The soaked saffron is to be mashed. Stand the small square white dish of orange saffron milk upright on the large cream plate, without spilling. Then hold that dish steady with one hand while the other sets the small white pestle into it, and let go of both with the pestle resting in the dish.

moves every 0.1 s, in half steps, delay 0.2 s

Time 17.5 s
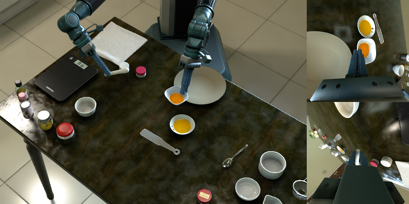C551 R455837557558570458490557581013e431793605 L523845540480583448427452452002e544793597

R615484483478492511500 L546498544
R624486489478492511500 L546496544
R630486494479490512500 L547496545
R634486499479488512500 L544496545499502498500
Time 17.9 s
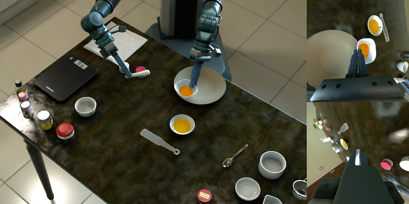C551 R476834553556566450482568571013e451793607 L533845549480583448426452452002e553793606

R634486506479486512500 L541498544
R628488512481486511500 L537498542
R614488515484488509500 L532498539
R595490516487490509500 L527496532
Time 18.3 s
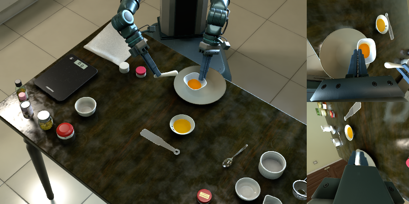C551 R504833552554563445470576558013e475793611 L542845558480583448426453453002e561793615

R572492515490492507500 L520496525
R552492512492494506500 L514498520
R527494508 L507498510502502499500
hold
